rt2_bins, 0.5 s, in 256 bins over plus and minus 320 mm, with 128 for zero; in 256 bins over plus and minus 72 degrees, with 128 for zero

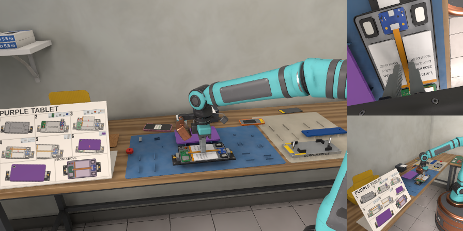R 445 290 51, 0 0 -100, -100 8 0, 14. Base. Camera -385 520 614, 89 -13 -43, -16 -99 -5

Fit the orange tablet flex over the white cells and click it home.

0 128 128 128 128 128 128 255 128 128 128
